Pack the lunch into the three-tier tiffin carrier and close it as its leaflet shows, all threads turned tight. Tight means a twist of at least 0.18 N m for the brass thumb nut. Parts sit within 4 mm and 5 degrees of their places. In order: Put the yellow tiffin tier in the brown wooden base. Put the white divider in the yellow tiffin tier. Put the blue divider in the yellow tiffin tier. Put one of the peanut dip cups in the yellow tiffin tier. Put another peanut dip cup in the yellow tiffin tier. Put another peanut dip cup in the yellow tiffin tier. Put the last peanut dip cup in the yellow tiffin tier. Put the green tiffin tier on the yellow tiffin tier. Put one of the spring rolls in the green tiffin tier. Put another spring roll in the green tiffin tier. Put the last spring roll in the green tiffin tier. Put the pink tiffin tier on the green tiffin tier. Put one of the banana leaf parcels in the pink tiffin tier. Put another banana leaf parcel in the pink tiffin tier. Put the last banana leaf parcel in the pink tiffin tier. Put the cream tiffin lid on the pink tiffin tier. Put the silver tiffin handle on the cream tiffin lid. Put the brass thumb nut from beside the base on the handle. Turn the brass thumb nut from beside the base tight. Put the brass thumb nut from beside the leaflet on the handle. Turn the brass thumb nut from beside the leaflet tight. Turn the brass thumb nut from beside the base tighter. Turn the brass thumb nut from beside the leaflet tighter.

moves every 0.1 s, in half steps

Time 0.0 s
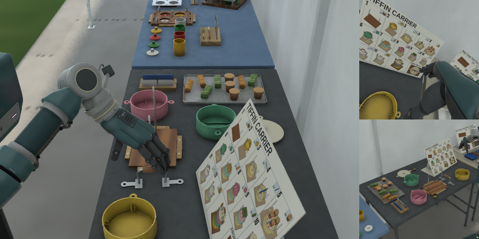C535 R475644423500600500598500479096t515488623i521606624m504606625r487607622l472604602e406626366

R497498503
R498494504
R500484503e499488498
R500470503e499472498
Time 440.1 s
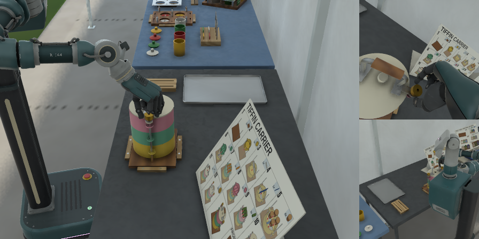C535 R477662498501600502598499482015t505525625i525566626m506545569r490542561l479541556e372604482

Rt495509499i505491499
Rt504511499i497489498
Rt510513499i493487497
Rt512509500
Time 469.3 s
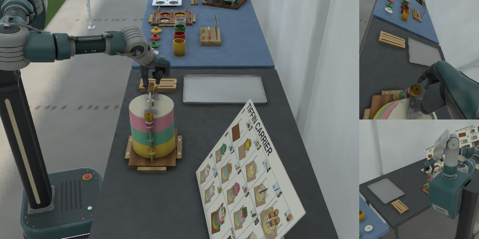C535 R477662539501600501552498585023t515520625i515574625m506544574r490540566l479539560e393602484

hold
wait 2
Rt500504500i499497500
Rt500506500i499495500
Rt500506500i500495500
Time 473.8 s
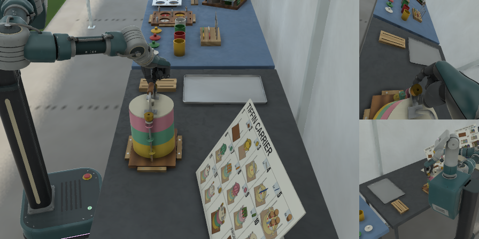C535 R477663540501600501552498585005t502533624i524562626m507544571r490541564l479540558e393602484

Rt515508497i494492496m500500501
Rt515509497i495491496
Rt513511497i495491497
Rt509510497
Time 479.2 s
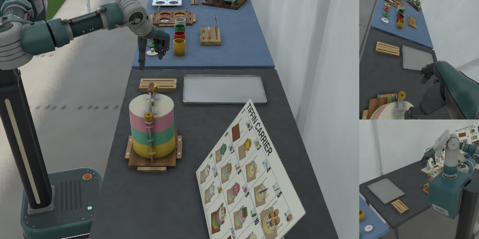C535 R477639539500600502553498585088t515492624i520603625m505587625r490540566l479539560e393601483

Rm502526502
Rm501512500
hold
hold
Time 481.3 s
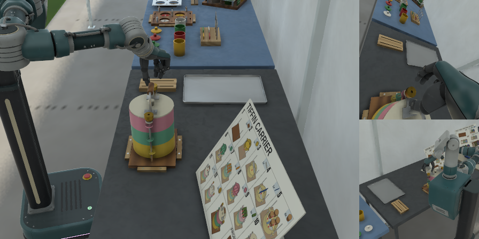C535 R477656539501600502552497585042t515518625i524573625m506575625r490540566l479539560e392602483

Rt500502500i500499500m500499500l500501500
hold
R496500501e503488500
R496510501498500501500i500501500
R497518500
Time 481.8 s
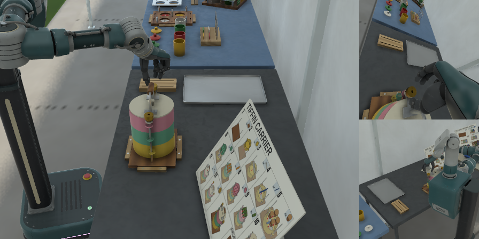C535 R477656539501600502552498585039t515520625i524573626m506574625r490540566l478540560e393600483

R498522501
R497522503
R496520501500500500500
R496516501
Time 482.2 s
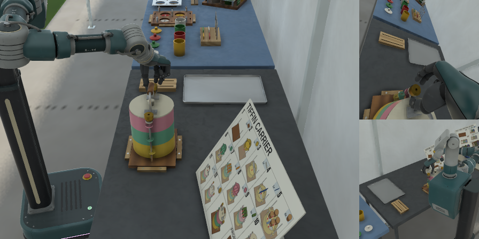C535 R477661539500600502552498585039t515520625i524574625m506574625r490540566l478540560e393600484

R497508503
hold
hold
hold
hold
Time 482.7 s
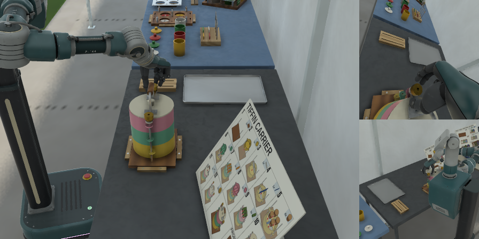C535 R477663539500600502552498585039t515520625i524574625m506574625r490540566l478540560e394600484

hold
Rt500506500i500495500m500495500
hold
Rt500506500i500495500m500495500
Rt500506500i500494500m500495500
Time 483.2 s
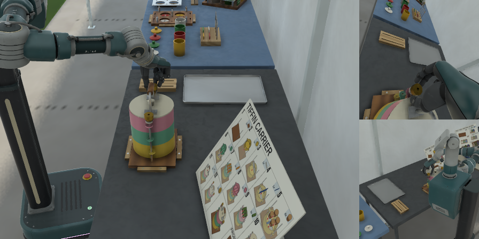C535 R477663539500600502552498585029t515525625i524569625m506569625r490540566l478540560e394600484

Rt500505500i500495500m500495500
Rt500506500i500494500m500495500
R497500503t500500499i500494500m500495500
Rt500507498i499496499m500497499
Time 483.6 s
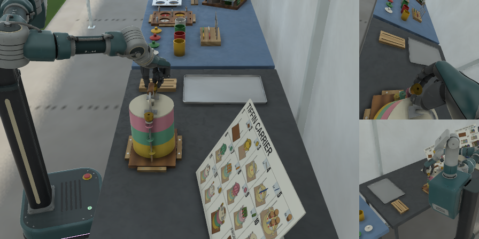C535 R477662539501600502552498585022t515528625i524565626m506564626r490540566l478540560e394600484

Rt502520493i498491497m500492496r500501498l501500498
Rt503532488i498487495m500488494r500500497
R498498501500506500500t504535485i498485494m499486493l501500497
R498498501500518500500t504533486r500500497
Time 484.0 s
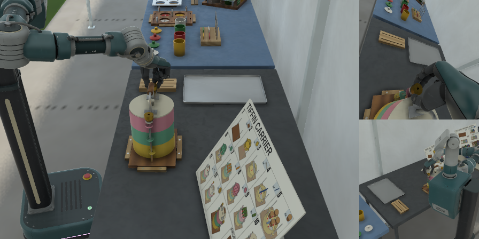C535 R477663539500600502554498584019t514530624i524563625m506563625r490540563l479540558e393600484

R497498503499528498500t505530489i498486495m499487495r500500497l500500498
R498498501499532498500t506531488i497485495m500487494l500500498
R498498501500526500500t508532487m500485494r500500497l500500498
R500498500500518500500m500484493l500501498
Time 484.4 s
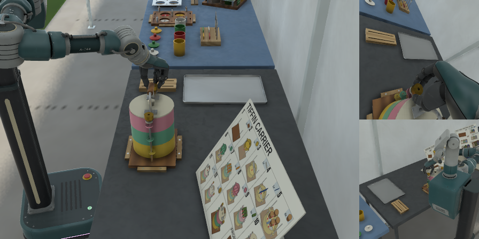C535 R477663539500600502569498572019t512530624i524563625m506565625r491540560l479540555e390600483

R500498500499514498500r500500497l500501498
R500498500499512498500
R498498501500510500500t509532487r499501498l500501498
R498498501500510500500
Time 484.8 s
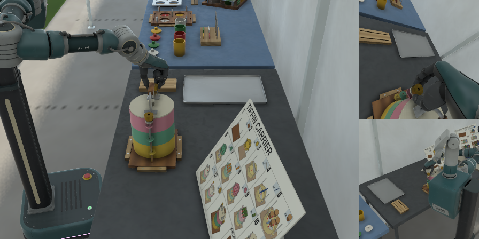C535 R477663539501600502575498566018t512530624i524562625m507565625r490540558l479541553e389600483

R498498501500510500500
R498498501499512498500t511532486m498483492r500501499l500501499
R499498498499512498500
R499498498500512500500
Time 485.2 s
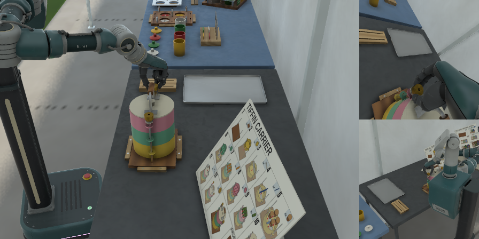C535 R477663540501600502580498560018t513531624i524562625m506565625r490541556l478542551e389600483

R498500501500500500500r500502499
hold
R498498501
hold
hold
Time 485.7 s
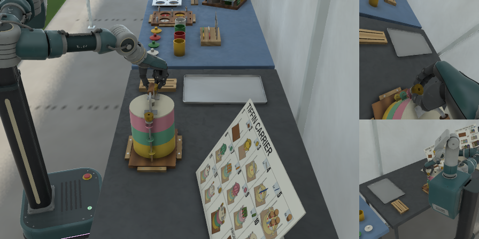C535 R477663540501600502579498561018t514531624i523562625m505565625r490543556l478542551e389600483

hold
hold
R498498501500506500500
R498498501500512500500
R498498501499516498500
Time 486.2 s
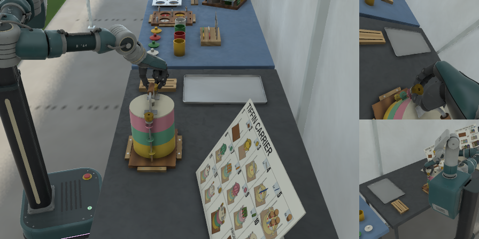C535 R477663540501600502582498557018t514531624i523562625m506565625r490543556l478542551e388599483

R498498501499518498500
R498498501500516500500
R498498501500498500500
hold
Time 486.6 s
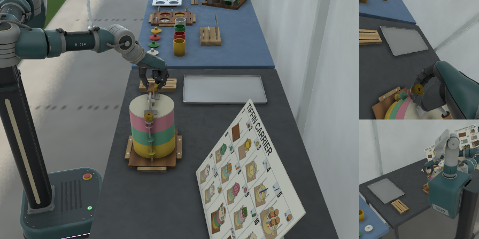C535 R477663540501600502584498554017t514531624i523562625m506565625r490543556l478542551e388599483

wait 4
Rt509531487m500482492
hold
R498498501500506500500
R497498503500512500500
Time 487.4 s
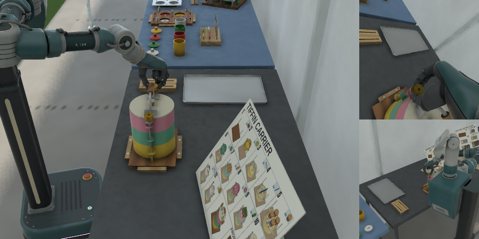C535 R477663540501600502585498552018t515531624i523562625m507565625r490543556l478542551e388599483

R497498503499516498500
R497498503499518498500
R498498501500518500500
R498498501500516500500
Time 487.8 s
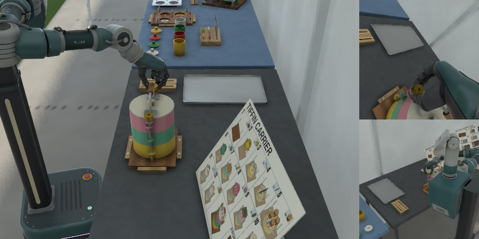C535 R477663540502600502591498542018t514531624i523561625m507565625r490543556l478542551e388599483

R498498501500512500500t510531487m498481491
R498498501500498500500
hold
hold
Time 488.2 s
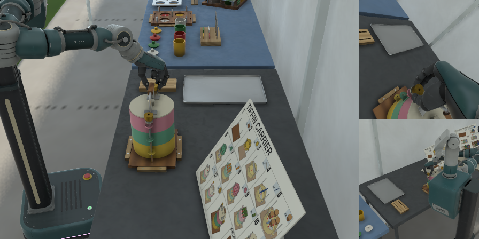C535 R477663540502600502590498543017t514531624i523561625m505565625r490543556l478542551e388599483

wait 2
Rt508524492i498491497m500486494
Rt503508498i499497499m500495498
Rt500499500i500501500m500501500
Rt500499500
Rt501499500i500502500m500502500
Rt501499500i500502500m500502500
R497500503t501494500i500506500m500506500r500499501l500499501
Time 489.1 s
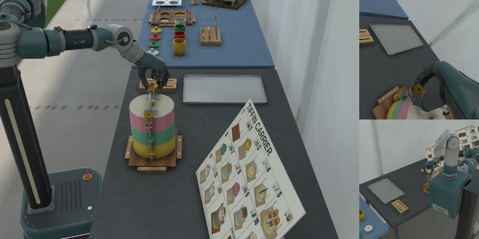C535 R477663540502600502591498542023t514528624i523564625m505568626r490543556l478542551e388599483

Rt501490500i500511500m500508500r500499502l500500503
Rt501492500i500510500m501505500r500498506l500499504
Rt501496500i500506500r500499504l501498506
Ri500501500r500498504l501498503
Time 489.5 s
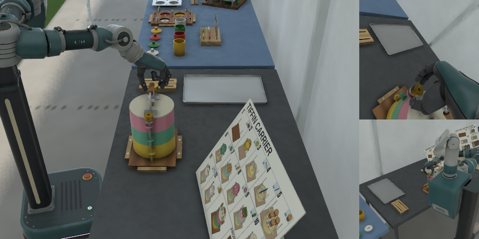C535 R477663540502600502591498542040t515519624i524574625m506574626r490541560l478541555e388599483

Rr500498504l500499502
Rt500501500l500500502
Rr500500502
Rr500500502
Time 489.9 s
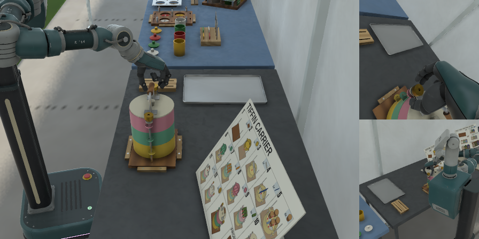C535 R477663540502600502591498542039t515520624i523574625m506574626r490539564l478540559e388599483

Rr500501501l501499501
Rr500501502
hold
hold
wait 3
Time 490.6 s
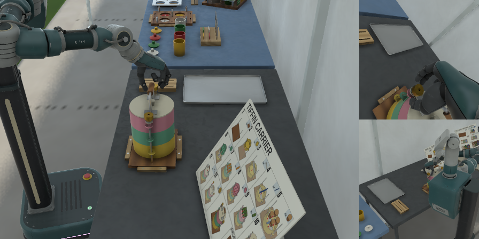C535 R477663540502600502591498542039t515520624i523574625m506574626r490540566l479539559e388599483

hold
hold
hold
hold
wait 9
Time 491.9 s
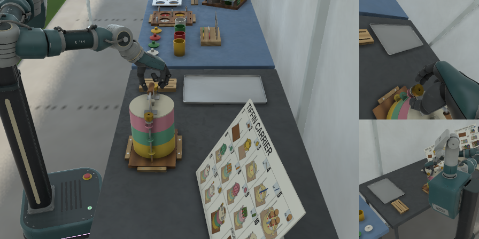C535 R477663540502600502591498542039t515520624i523574625m506574626r490540566l479539559e388599483

hold
hold
R497480503
R498458501
R498436501
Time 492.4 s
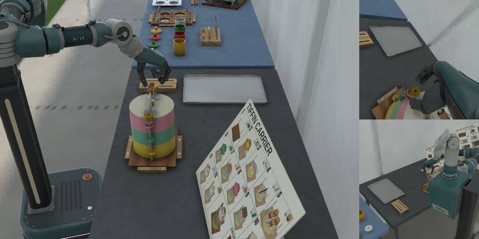C535 R477657540502600502591498542039t515520624i523574625m506574626r490540566l479539559e387599483

R497420500500502500500
R497412481
R498416460501502502500
R497440429501502502500
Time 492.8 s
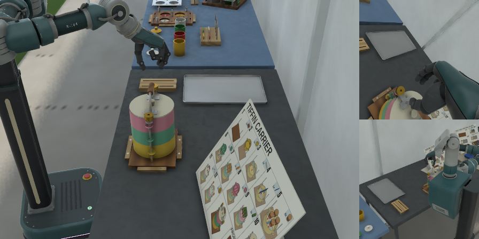C535 R477640534502600502591498541039t515520624i523574625m506574626r490540566l479539559e384598482

R496466406500502500500e461504497
R494486395500502500500e462508498
R494502395501502502500e467506499
R497522400e476504499
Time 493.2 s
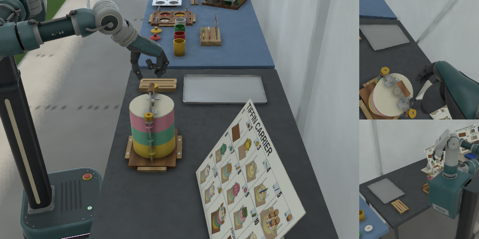C535 R476638511501600503592498539039t515520624i523574625m506574626r490540566l479539559e376599482

R497540413498502501500
R498560436498504501500
R498570460
R497562481
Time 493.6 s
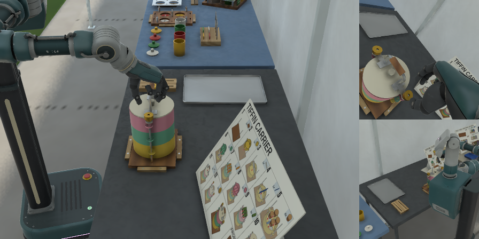C535 R477651498501600502593499537039t515520624i523574625m506574626r490540566l479539559e373599482

R496544495
R496524501
hold
hold
R500498503
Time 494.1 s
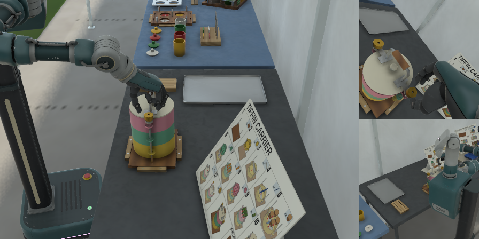C535 R476656497501600502593499537039t515520624i523574625m506574626r490540566l479539559e373599482

hold
hold
hold
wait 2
R498508501499502498500
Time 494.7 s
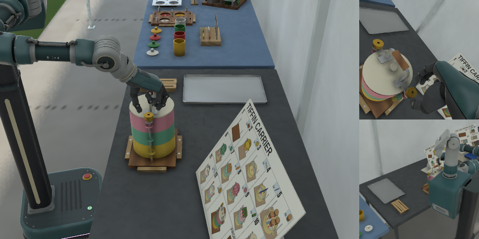C535 R477656497501600502593498537039t515520624i523574625m506574626r490540566l479539559e373599482

R497516500
R496522498
R497522500
R498520501
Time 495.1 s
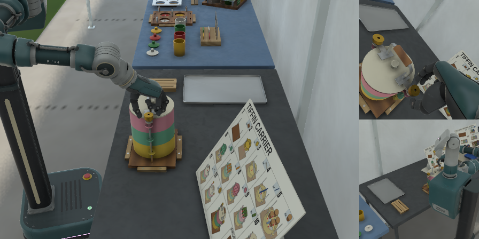C535 R476661497501600502593498536039t515520624i523574625m506574626r490540566l479539559e373599482

R497518503
R498510504
R500502503
hold
hold
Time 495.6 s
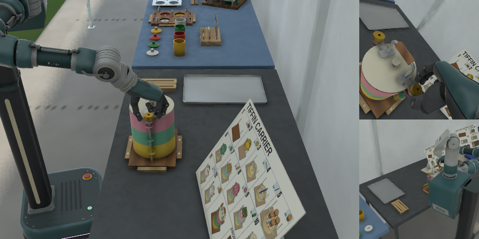C535 R476663497501600502593498536039t515520624i523574625m506574626r490540566l479539559e374599482

hold
hold
hold
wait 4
Rt500505500i500496500m500494500
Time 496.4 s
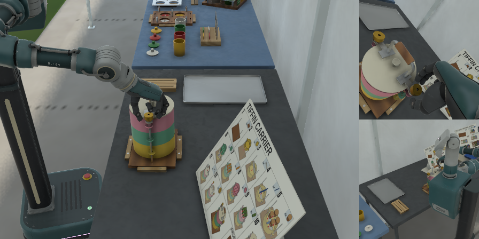C535 R477663497501600502593498536039t515520624i523574625m506574626r490540566l479539559e374599482

hold
Rt500505500i500496500m500494500
Rt500504500i500496500m500494499
Rt500504500i500496500m500494500
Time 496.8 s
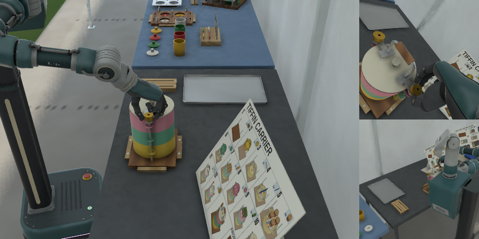C535 R477663497501600502593498536026t515526624i523569625m506566625r490540566l479539559e374599482

Rt500504500i500496500m500494500
Rt499500500i500495500m500495500
Rt500499500m500499500
Ri500495500m500500499
R498500504t501508498i500498499m500496498
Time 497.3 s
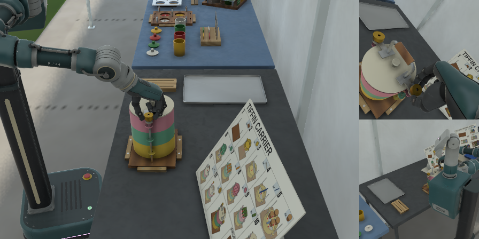C535 R477663497501600502593498536023t515525625i524563626m506563626r490540566l479539559e374599482

Rt502520494i499492497m499490496r500500497l500500498
Rt502525492i498490496m499487495
R498498504500508497500l501500497
R500496503500520497500r500500497
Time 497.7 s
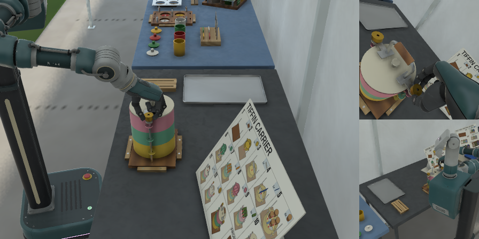C535 R477663497502600502595497532019t514528624i523563625m506561625r490540563l479539557e374599482

R498496501500528500500t504524492i499490497l501501497e492500499
R498498501500530500500t505527490i499488496m500487494r500500497
R498498501499532498500t506530489i498487496m500485493r500500497l500500498
R498496501499532498500t506532487i498486495l500500498
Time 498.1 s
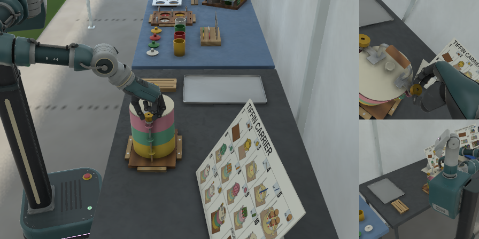C535 R476663497503600501599497511018t513529624i524562625m507561625r491540560l479540554e372598482

R500496503499532498500t506531488m498484493r500500497l500500498
R500498503500532500500m498484492l500501498
R500498503498532501500
R501496502497532500500t508531487r499501499l500501499
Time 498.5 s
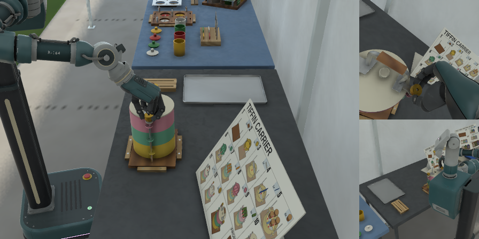C535 R476663497502600500599498488018t512529624i525561625m507561625r491540558l479541552e372597482

R500496503499532498500
R498496501500532497500
R501496502499528498500r500501499l500501499
R501496502500520500500
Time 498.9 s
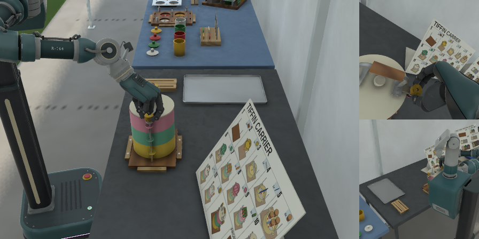C535 R476663497503600500595497468018t512529624i525561625m507561625r490541557l478541551e374597482

R501496502500512500500t509532487r500501499
R501496502500510500500
R500496503500510500500
R500494503499512498500
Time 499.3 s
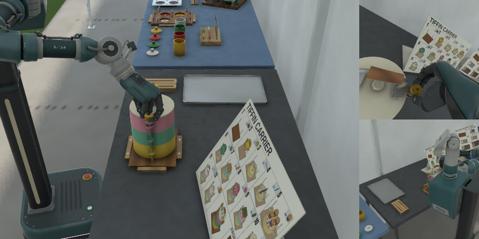C535 R476663497503600500592498461018t513529624i525561625m507561625r490542556l478542551e375598482

R500496503499512498500t510532487i496487495r500501500
R500496503500510500500
R500494503500510500500
R500494503500512500500
